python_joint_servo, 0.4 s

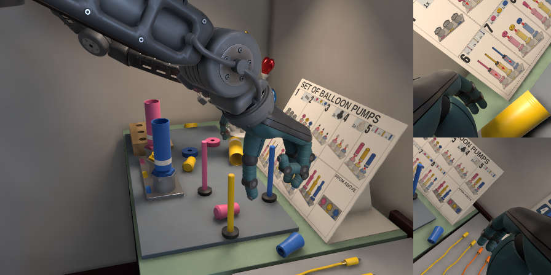R joints 54 90 -85 102 82 -23 0, 464 -488 1014, 0 -1 -100, 97 26 0, 59, tips 15 10 124, 24 84 125, 6 84 125, -10 40 66. L joints 34 13 -53 58 11 -44 27, 623 101 839, 4 14 -99, -95 31 1, 55, tips 15 -13 125, 24 -83 126, 6 -83 125, -10 -40 66. Torso joints 532. Base. Camera 246 -913 1285, 25 89 -38, 96 -27 -1
right.servo_j([0.938, 1.571, -1.477, 1.788, 1.430, -0.399, -0.001])
right.gripper.move(0.059)
right.move_thumb(0.015, 0.010, 0.124)
right.move_index(0.024, 0.084, 0.125)
right.move_middle(0.006, 0.084, 0.125)
right.move_ring(-0.010, 0.040, 0.066)
left.servo_j([0.599, 0.219, -0.927, 1.019, 0.194, -0.761, 0.463])
left.gripper.move(0.055)
left.move_thumb(0.015, -0.013, 0.125)
left.move_index(0.024, -0.083, 0.126)
left.move_middle(0.006, -0.083, 0.125)
left.move_ring(-0.010, -0.040, 0.066)
torso.move(0.532)
base.move(0.000, 0.000, 0.000)

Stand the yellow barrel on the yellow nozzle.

right.servo_j([0.938, 1.571, -1.477, 1.788, 1.431, -0.399, -0.002])
right.move_thumb(0.015, 0.009, 0.124)
left.servo_j([0.604, 0.155, -0.930, 0.863, 0.169, -0.652, 0.470])
left.gripper.move(0.059)
left.move_thumb(0.015, -0.010, 0.125)
left.move_ring(-0.010, -0.041, 0.066)
